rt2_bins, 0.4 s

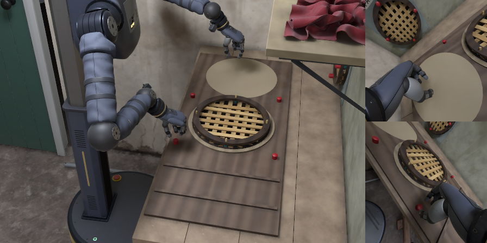R 288 -123 60, 0 0 -100, 93 37 0, 14, tips 15 26 124, 15 68 125, 6 43 74, -10 40 66, -21 39 59. L 468 362 125, 0 0 -100, -100 5 0, 17, tips 15 -24 124, 15 -70 126, 6 -43 74, -10 -41 66, -22 -39 59. Base. Camera 541 -1525 1285, -12 76 -63, 99 15 -1

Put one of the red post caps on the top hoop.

0 128 128 126 128 128 128 217 128 128 128 128 128 128 128 128 128 128 128 128 128 128 128 128 128 128 128 128 128 209 128 128 128 128 128 128 128 128 128 128 128 128 128 128 128 128 128 128
